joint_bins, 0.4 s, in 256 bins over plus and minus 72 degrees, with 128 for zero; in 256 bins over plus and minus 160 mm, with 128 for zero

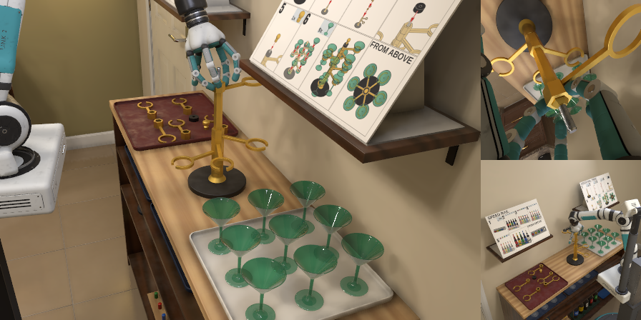R joints -26 9 100 -30 67 102, 572 120 1174, 29 -37 -88, 34 -82 45, 126, tips 0 -123 124, 21 -7 149, 26 36 146, -26 36 147, -20 -7 148. Torso joints 683. Base. Camera 351 -1014 1587, 21 85 -49, 97 -23 4

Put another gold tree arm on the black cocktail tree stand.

119 138 138 103 125 157 203 128 128 128 128 128 128 128 128 128 128 128 128 128 128 128 128 128 128 128
